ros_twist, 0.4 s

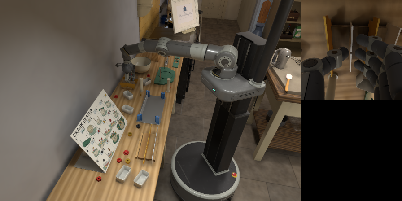R 499 -620 65, -5 -7 -100, -52 -85 9, 12, tips 0 -18 175, 30 17 178, 0 17 178, -30 17 178. Base. Camera 847 910 1036, -27 -75 -61, -94 33 1

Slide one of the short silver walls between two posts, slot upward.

twist: {linear: {x: -0.001, y: -0.001, z: -0.015}, angular: {x: 0.00, y: 0.00, z: 0.01}}
gripper: {position: 0.012}
thumb: {thumb_x: 0.000, thumb_y: 0.000, thumb_z: 0.000}
index: {index_x: 0.000, index_y: 0.000, index_z: 0.000}
middle: {middle_x: 0.000, middle_y: 0.000, middle_z: 0.000}
ring: {ring_x: 0.000, ring_y: 0.000, ring_z: 0.000}
cmd_vel: {linear: {x: 0.000, y: 0.000}, angular: {z: 0.000}}
